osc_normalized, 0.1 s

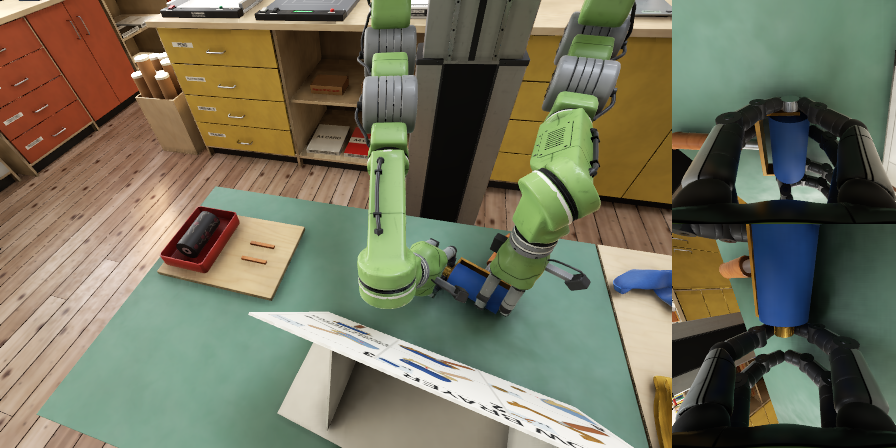R 457 -47 27, -62 37 -69, 62 -31 -72, 14, tips 18 -14 147, 18 16 146, -18 7 143, -18 -6 143. L 511 65 34, 0 0 -100, 85 -53 0, 15, tips 19 22 146, 18 -9 146, -18 -39 146, -18 37 146. Base. Camera 884 -123 603, -65 -20 -73, -21 97 -8

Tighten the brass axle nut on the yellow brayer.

[0.000, -0.001, -0.005, -0.041, -0.081, 0.003, 0.78, 0.000, -0.013, 0.001, 0.000, 0.014, 0.001, 0.000, 0.014, 0.000, 0.000, -0.014, 0.000, 0.000, 0.000, 0.000, 0.000, 0.000, 0.000, 1.00, 0.000, 0.000, 0.000, 0.000, 0.000, 0.000, 0.000, 0.000, 0.000, 0.000, 0.000, 0.000, 0.000, 0.000, 0.000]
